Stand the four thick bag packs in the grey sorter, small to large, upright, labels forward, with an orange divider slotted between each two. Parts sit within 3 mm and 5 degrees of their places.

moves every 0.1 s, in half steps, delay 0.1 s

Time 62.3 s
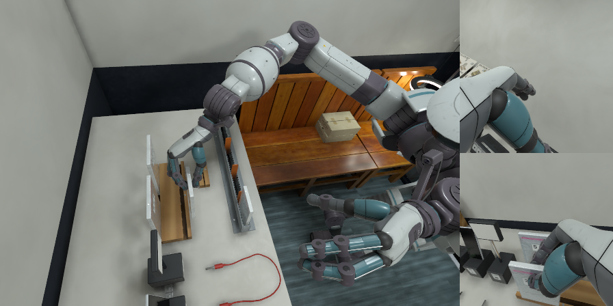C554 R485657343510580441402498481008t521542653i530570655m506571654e576615472 L543599288410536524538541583119t521514652i530370654m506370654e655596197

R577458566e563486578
R581460562e562490572
R587468557e564492568
R592476551e563500566
R593486540e555524563
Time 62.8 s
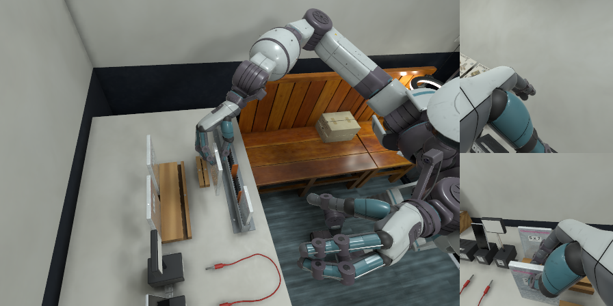C554 R505648358509580441402498481008t521542653i530570655m506571654e592613490 L543599288410536524539541583119t521514652i530370654m506370654e655596197

R588492531e546530551
R571502521
R549502511
R526502503
hold
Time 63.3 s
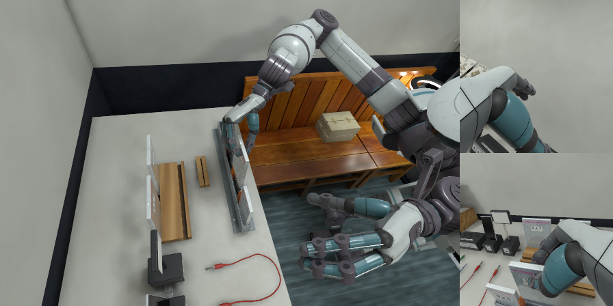C554 R521647363510580441402498481008t521542653i530570655m506571654e600617500 L543599288410536524538541583119t521514652i530370654m506370654e655596197

hold
hold
R500502496502502498500
R501506492504506498500t503515496m500494497
R501516492504506498500
